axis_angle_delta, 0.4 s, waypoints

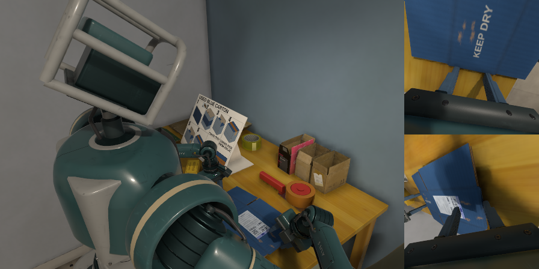R 425 -106 43, 1 57 -83, 1 -83 -56, 48. L 412 219 13, 0 -10 -99, -100 -1 0, 50. Base. Camera -84 -494 756, 48 74 -46, 82 -57 -7

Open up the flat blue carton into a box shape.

right position: -0.1 1.0 1.5; rotation: 0.99 0.03 0.13 1.9; gripper: 4.5
left position: 0.0 -0.7 -0.1; rotation: -0.96 0.03 -0.27 1.8
base: 0.0 0.0 0.0
